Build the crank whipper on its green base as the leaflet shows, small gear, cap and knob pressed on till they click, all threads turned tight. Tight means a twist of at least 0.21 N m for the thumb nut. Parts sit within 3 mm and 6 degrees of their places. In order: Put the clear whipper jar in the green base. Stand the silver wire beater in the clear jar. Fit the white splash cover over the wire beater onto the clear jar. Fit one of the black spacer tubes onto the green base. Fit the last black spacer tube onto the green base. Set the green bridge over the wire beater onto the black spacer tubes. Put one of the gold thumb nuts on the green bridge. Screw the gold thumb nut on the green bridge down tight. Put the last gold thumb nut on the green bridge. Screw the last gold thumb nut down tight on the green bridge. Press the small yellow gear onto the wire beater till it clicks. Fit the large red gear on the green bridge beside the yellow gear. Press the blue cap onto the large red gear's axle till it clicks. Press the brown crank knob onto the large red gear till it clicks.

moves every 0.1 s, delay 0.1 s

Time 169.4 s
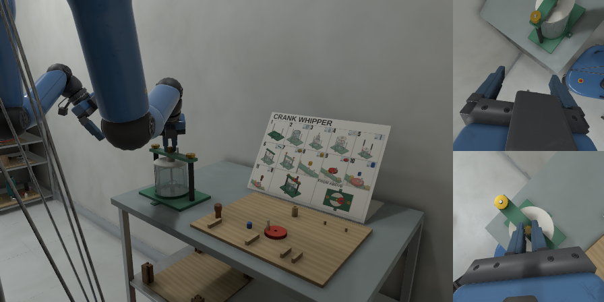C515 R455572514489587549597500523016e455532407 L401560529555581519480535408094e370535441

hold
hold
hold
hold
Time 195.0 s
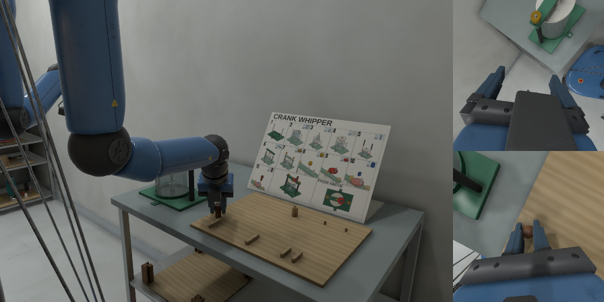C515 R496607469504590543600500491022e451535379 L401560529555581519480535408094e370534441

R498476502500499500500
R493463507500497500500
R488455514500495500500
R484453520500494500500
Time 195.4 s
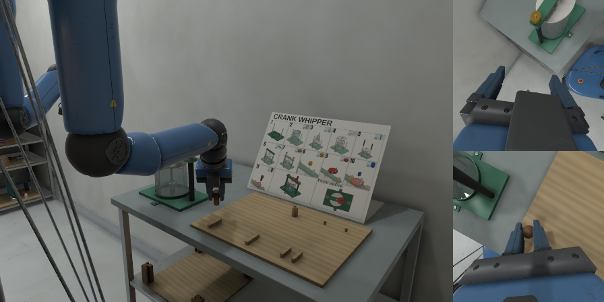C515 R494594471503590543600499494022e450535378 L401560529555581519480535408094e370534441

R481454524500494501500
R479457526500494501500
R477459528500494500500
R476461530500494500500
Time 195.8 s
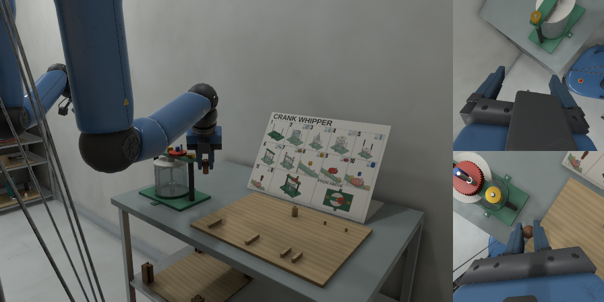C515 R486574481499590543600500503022e453535383 L401560529555581519480535408094e370534441

R475462531500493501500
R473464532500493501500
R472469533500493500500
R475480530500493500500
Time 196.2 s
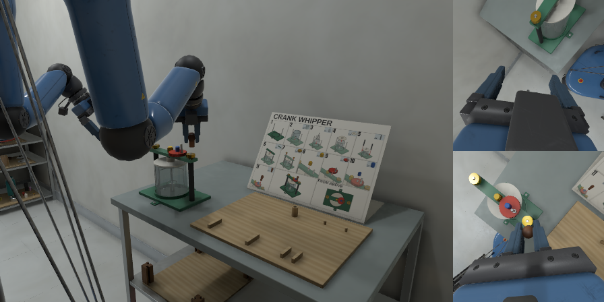C515 R474558495494590543599500513022e457534396 L401560529555581519480535408094e370534441

R479492525500493501500
R487505516500495501500
R494513508500497500500
R498511502
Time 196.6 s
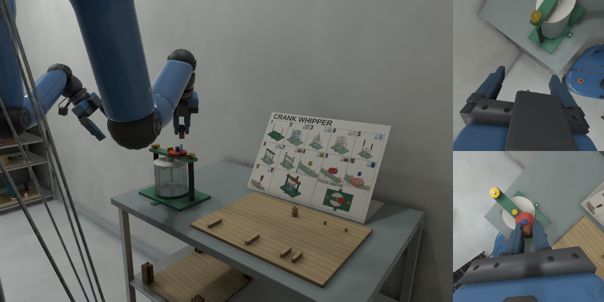C515 R466557505490590541598500522022e458531407 L401560529555581519480535408094e370534441

hold
R500500499
hold
hold
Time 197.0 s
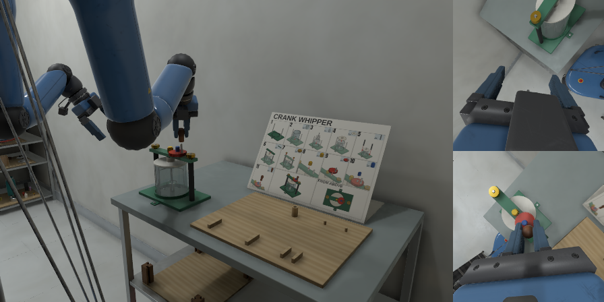C515 R466558505490590542597500523022e457531406 L401560529555581519480535408094e370534441

R500502500
R500504499
R500505499
R500506500
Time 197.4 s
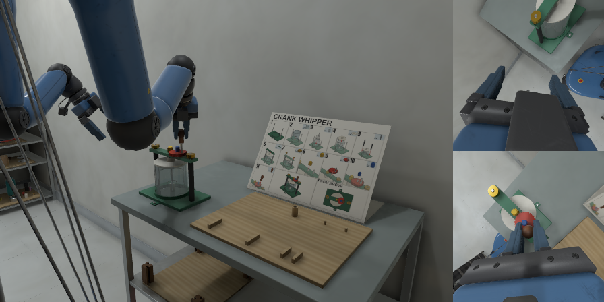C515 R466560505490590542597500523022e457531406 L401560529555581519480535408094e370534441

R499508500
R499510500
R500509500
R500507500
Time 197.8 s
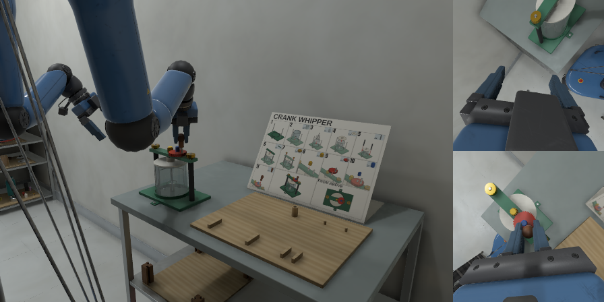C515 R466564505490590542597500523022e457532405 L401560529555581519480535408094e370534441

hold
R500502499
R500502499500500500500
hold
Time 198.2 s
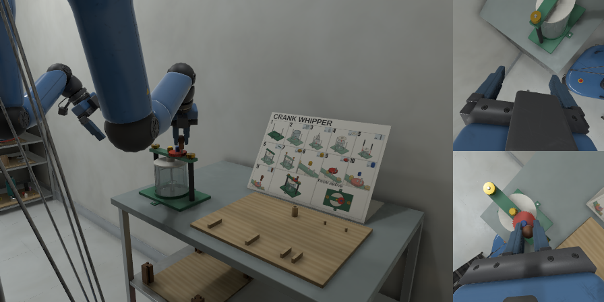C515 R466564505490590542597500523022e457532404 L401560529555581519480535408094e370534441

hold
R500504499
R500507500
R500509500
R500511500
R500512500
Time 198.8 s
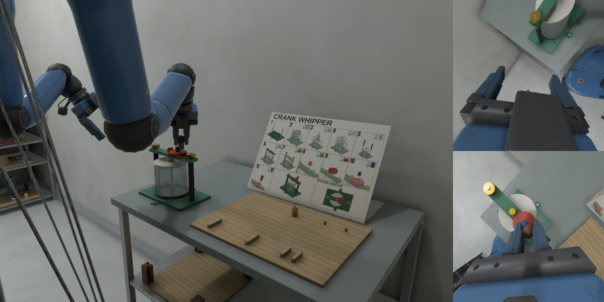C515 R466565505490590543597500523022e457532404 L401560529555581519480535408094e370534441

R500513500
hold
hold
hold
R500508500
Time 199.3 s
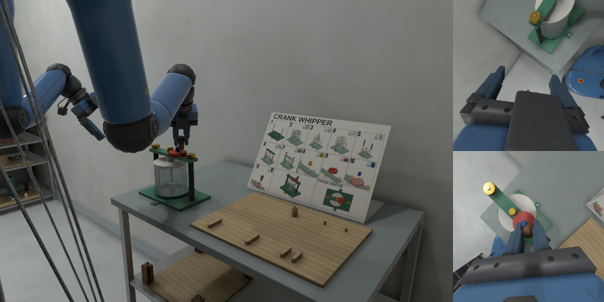C515 R466565505490589544597500523022e457532404 L401560529555581519480535408094e370534441

R500503500
R500500500
R500497500
hold
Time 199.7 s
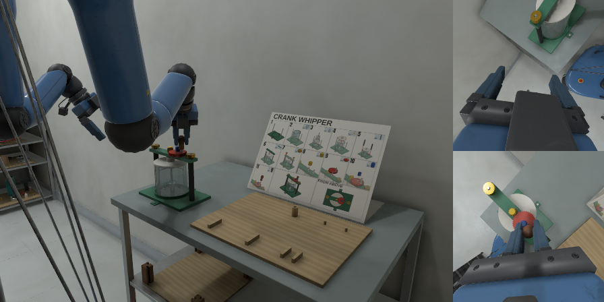C515 R466565505490590542597500523022e457532404 L401560529555581519480535408094e370535442

R499497499
hold
hold
R500499499
R500500499500500500518
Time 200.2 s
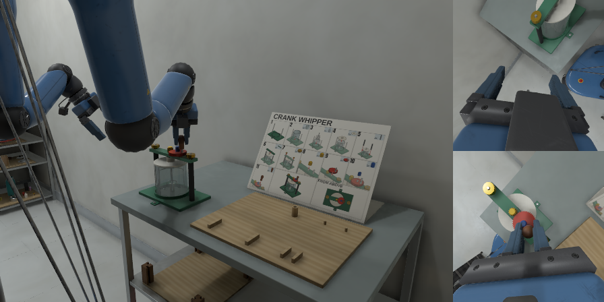C515 R466564505491590542597500523022e457532404 L401560529555581519480535408094e370535442

R500501499
hold
hold
hold
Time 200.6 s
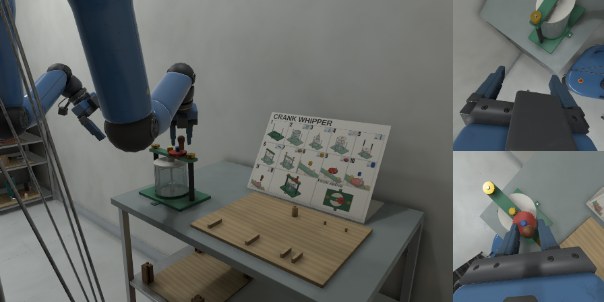C515 R466565505491590542597500523040e457532404 L401560529555581519480535408094e370534442

R500500500
hold
hold
R500493497
R501485493
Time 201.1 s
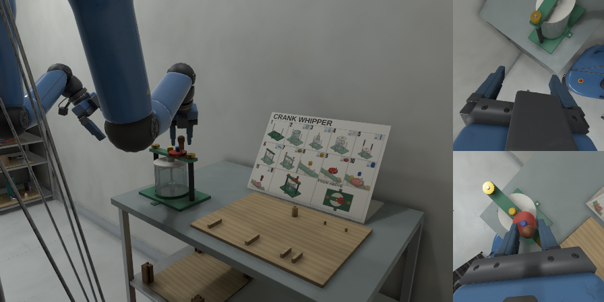C515 R466565505491590542597500523040e457532404 L401560529555581519480535408094e370534441

R502477487
R503471480
R501472473
R499476467
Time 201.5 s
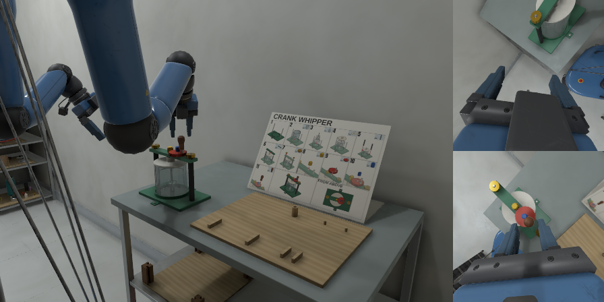C515 R467555499491590542597500522040e457532402 L401560529555581519480535408094e370534442

R497482462
R496487462
R497492471
R498495481
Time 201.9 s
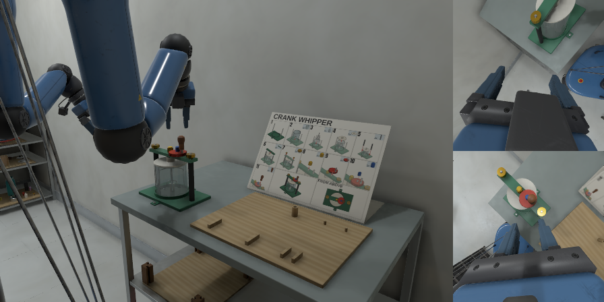C515 R466547484491590542597499522040e455534392 L401560529555581519480535408094e370534442

R499498490
hold
hold
hold
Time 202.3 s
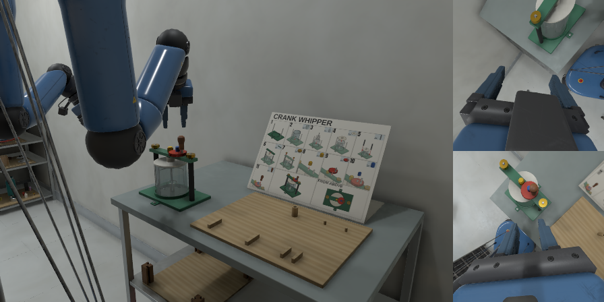C515 R465545478491590542597500523040e454535388 L401560529555581519480535408094e370534442

hold
hold
hold
hold
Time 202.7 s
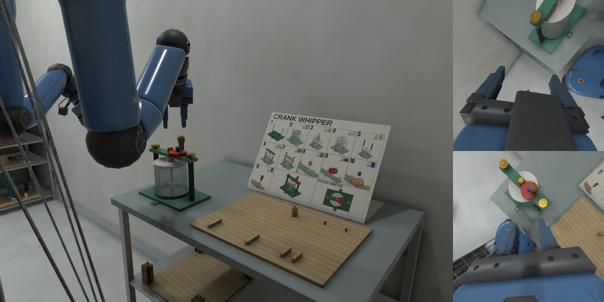C515 R465545478491590542597500523040e454535388 L401560529555581519480535408094e370534442

hold
hold
hold
hold
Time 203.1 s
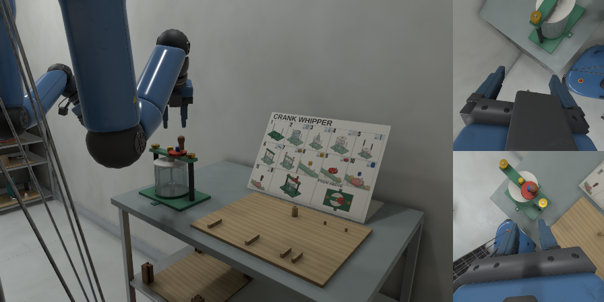C515 R465545478491590542597500523040e454535388 L401560529555581519480535408094e370534441

done
